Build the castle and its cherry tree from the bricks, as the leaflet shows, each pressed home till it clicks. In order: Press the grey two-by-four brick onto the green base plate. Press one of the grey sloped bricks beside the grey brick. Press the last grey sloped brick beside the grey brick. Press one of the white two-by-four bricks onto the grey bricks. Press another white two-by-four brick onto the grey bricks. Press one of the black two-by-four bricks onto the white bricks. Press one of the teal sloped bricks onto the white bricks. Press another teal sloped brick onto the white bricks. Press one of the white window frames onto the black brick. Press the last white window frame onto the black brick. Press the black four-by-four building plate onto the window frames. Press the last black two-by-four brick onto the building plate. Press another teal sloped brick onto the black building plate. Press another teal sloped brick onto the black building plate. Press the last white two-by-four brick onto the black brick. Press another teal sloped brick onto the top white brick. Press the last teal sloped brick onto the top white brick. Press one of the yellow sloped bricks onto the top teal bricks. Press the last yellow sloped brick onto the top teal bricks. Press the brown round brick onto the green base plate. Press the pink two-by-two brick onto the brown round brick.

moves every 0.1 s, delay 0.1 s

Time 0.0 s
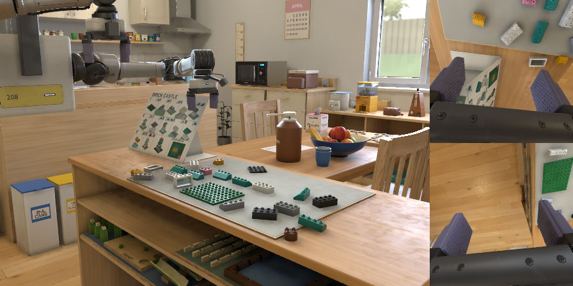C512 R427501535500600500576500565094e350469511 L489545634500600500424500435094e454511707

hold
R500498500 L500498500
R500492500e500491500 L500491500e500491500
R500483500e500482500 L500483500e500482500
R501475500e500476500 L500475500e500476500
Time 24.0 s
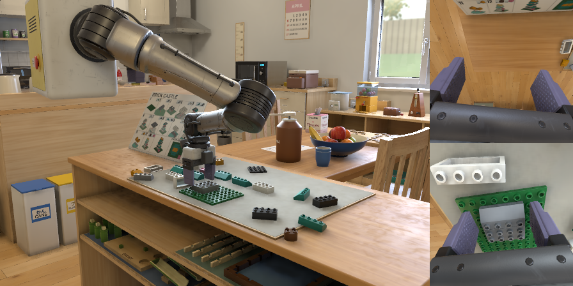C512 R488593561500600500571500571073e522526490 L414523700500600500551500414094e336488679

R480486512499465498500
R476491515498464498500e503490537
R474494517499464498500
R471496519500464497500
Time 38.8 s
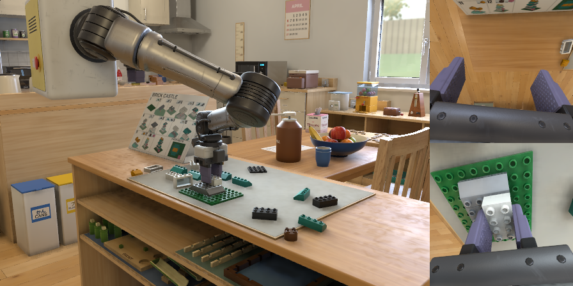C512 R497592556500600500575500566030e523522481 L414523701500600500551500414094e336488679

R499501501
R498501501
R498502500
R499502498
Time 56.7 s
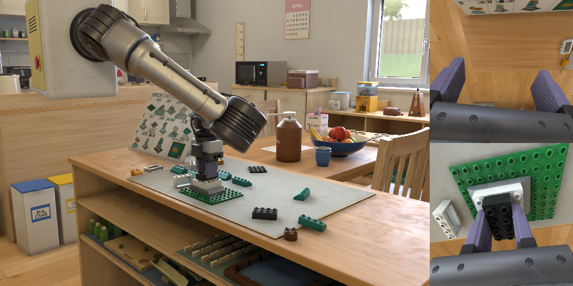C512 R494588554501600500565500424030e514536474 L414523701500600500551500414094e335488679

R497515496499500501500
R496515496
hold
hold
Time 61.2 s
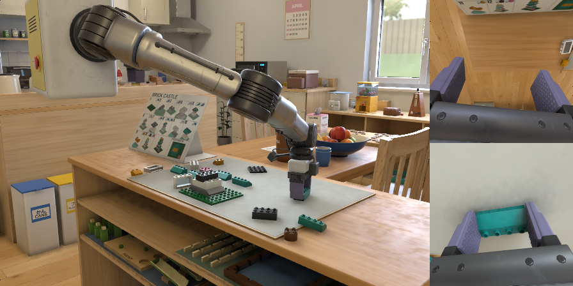C512 R565600543500600500548500588062e523520480 L414523701500600500551500414094e336488679

R499494501
R497486501
R491475502500502500500
R481468504500504500500
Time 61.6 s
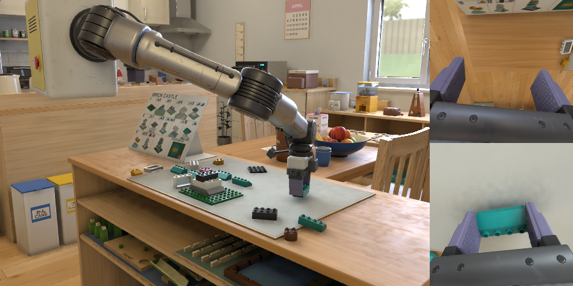C512 R564596543500600500548500588062e524519479 L414523701500600500551500414094e335488679

R469469507500506500500
R458475509500507501500e501488486
R452482511500507501500
R451485511500507501500
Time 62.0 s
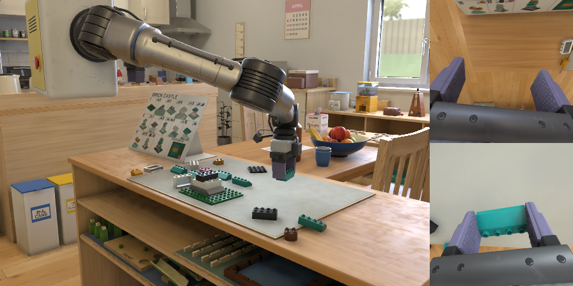C512 R550585546500600500555500583062e524514473 L413523701500600500551500414094e336488679

R449490512500506501500
R449492511500506500500
R448493512500506500500
R449494512500506501500
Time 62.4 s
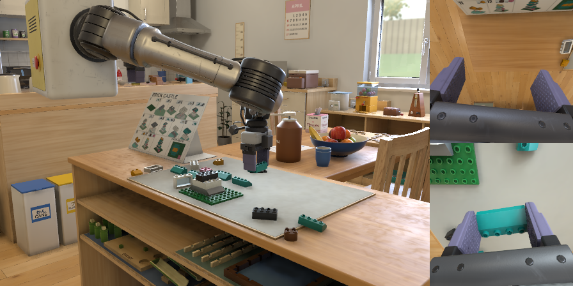C512 R529580551501600500562499578062e524514471 L414523701500600500551500414094e335488679

R449495512500506501500
R449497512500506500500
R448498512499506500500
R449500512500506500500
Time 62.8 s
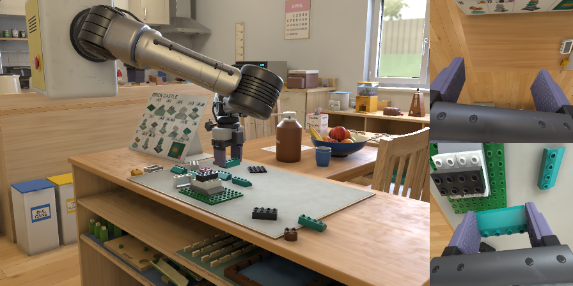C512 R508578556501600500569499572062e523518475 L414523701500600500551500414094e336488679

R454502511500507500500
R461505509500507501500
R474508506
R486509503
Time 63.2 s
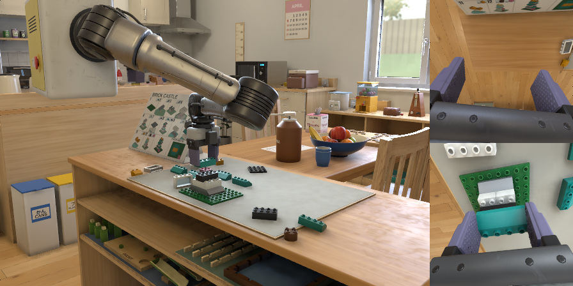C512 R490579560500600500575500566062e522525484 L414523701500600500551500414094e336488679

R495506500
hold
hold
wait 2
R500504501
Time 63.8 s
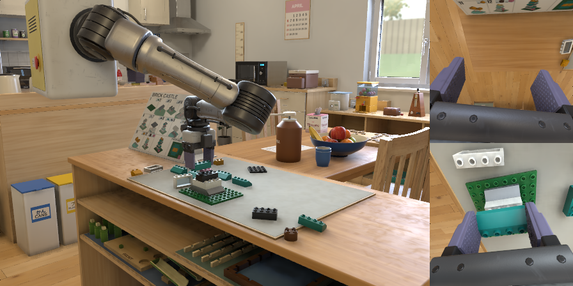C512 R488582560500600500575500566062e521527486 L414523701500600500551500414094e336488679

R500508502
R500511502
R500512501
R500511499
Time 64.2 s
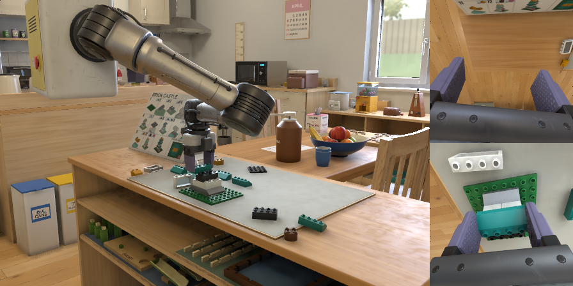C512 R488585561500600500575500566062e520529486 L414523701500600500551500414094e335488679

R500509499
R500505499
R501502499
R501500500
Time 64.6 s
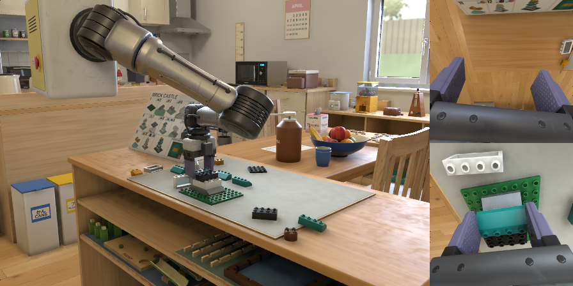C512 R488588560500600500575500566062e519530486 L414523701500600500551500414094e336488679

R500500501
R499500502
R498500501
hold
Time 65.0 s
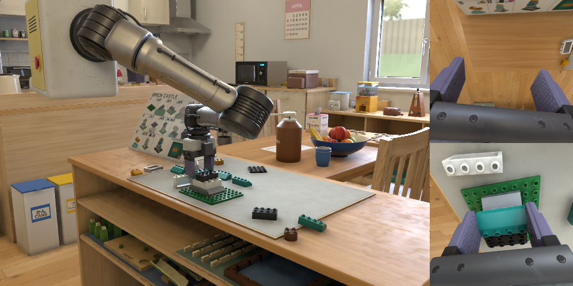C512 R488588561500600500575500566062e519530486 L414523701500600500551500414094e336488679

R499501498
R500503498500501500500
R500505498
R499508498
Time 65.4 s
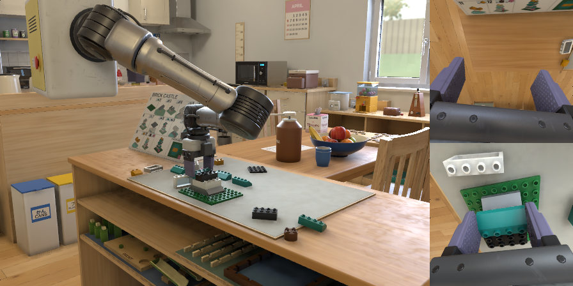C512 R488588560500600500576500565062e519530486 L414523701500600500551500414094e335488679

R499510498
hold
hold
R499504499e502498500
R500501500500500500511
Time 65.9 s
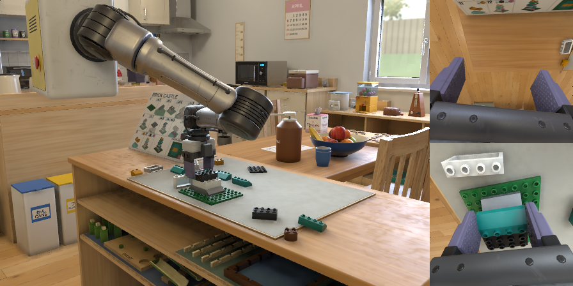C512 R488589560500600500576500565062e519531486 L414523701500600500551500414094e335488679

R500500500
hold
hold
R500499500
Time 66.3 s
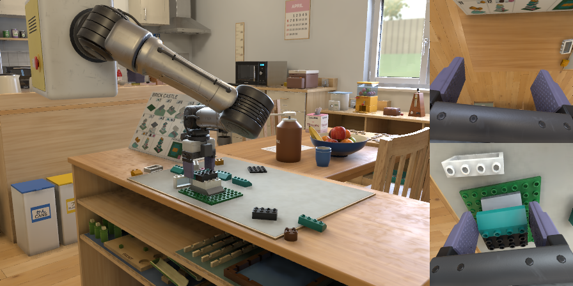C512 R488589560500600500576500566073e520530486 L414523701500600500551500414094e336488679

R501493499
R504485496500502500505
R515481486500511501500
R527481475499522502500
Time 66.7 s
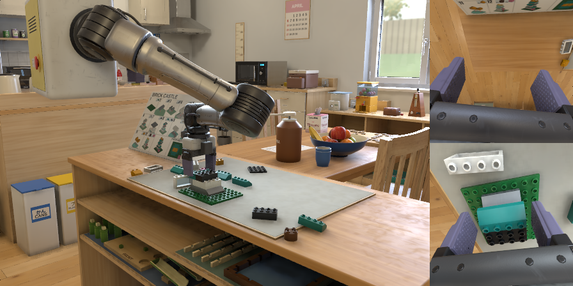C512 R488586560500600500576500565078e520528485 L413523701500600500551500414094e336488679

R536487465499526503500
R540493461499525503500
R542498460499522503500
R542500460499521502500
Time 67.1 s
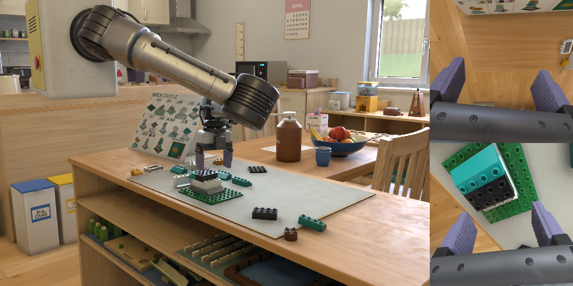C512 R502580547496600500593503537078e520522468 L414523701500600500551500414094e335488679

R542502460500520502500
R541504460500519502500
R542505461500518502500
R542505461500518502500
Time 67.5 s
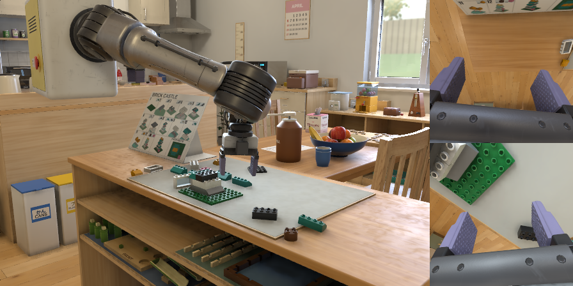C512 R519581531493600501599507509078e516515452 L414523701500600500551500414094e335488679

R541506461500518501500
R541507461500518501500
R542508461500519502500e494489486
R542508461501519502500
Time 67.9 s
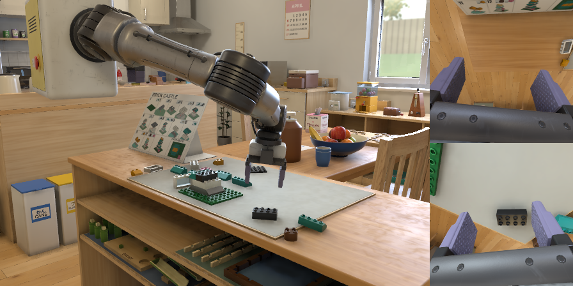C512 R536583515491600503598509483078e511510442 L414523701500600500551500414094e335488679

R542509461501520501500
R540511462501521501500
R537513466501521502500
R533513471501519502500
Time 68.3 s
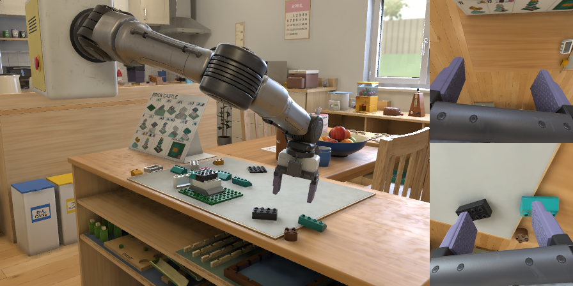C512 R553587499489599507589513456078e510508439 L414523701500600500551500414094e336489679

R522514480501512501500
R511512490
R503508497500501499500
R501503499
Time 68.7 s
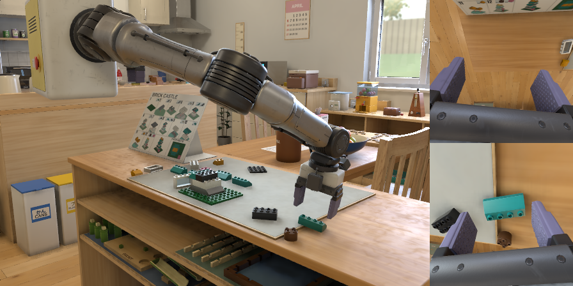C512 R563592490489599511579515441078e510510440 L414523701500600500551500414094e336488679

hold
hold
R499503501
R499507501
